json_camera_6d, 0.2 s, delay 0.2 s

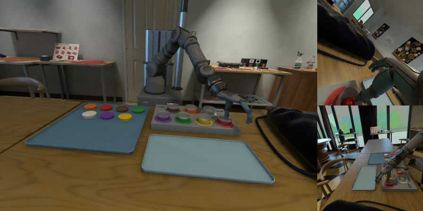R 286 51 547, 15 99 3, 49 -4 -87, 70, tips 13 -2 104, 20 81 105, 6 80 105. Base. Camera 299, 4 -93 -36
{"arm": {"position": [0.286, 0.051, 0.547], "rotation": [0.860, -0.144, 0.490, 0.490, -0.042, -0.871], "gripper": 0.070, "thumb": [0.013, -0.002, 0.104], "index": [0.020, 0.081, 0.105], "middle": [0.006, 0.080, 0.105]}, "base": [0.000, 0.000, 0.000]}

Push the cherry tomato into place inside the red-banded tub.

{"arm": {"position": [0.286, 0.053, 0.550], "rotation": [0.860, -0.143, 0.490, 0.489, -0.042, -0.871], "gripper": 0.071, "thumb": [0.013, -0.003, 0.104], "index": [0.020, 0.080, 0.105], "middle": [0.006, 0.080, 0.105]}, "base": [0.000, 0.000, 0.000]}
